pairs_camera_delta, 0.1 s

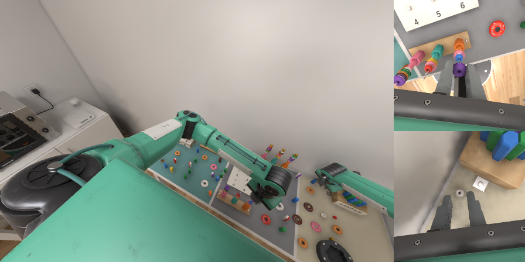R 712 299 733, 47 54 70, 14 74 -66, 24. L 251 294 568, 1 66 75, 54 63 -56, 20. Base. Camera 791, 0 -67 -75

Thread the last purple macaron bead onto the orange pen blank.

R: position x=+8 y=+9 z=+13 rotation rx=+0.0 ry=+0.1 rz=+0.1 | L: position x=-1 y=+10 z=+11 grip=-6 | base forward=+0 left=+0 turn_left=+0.0
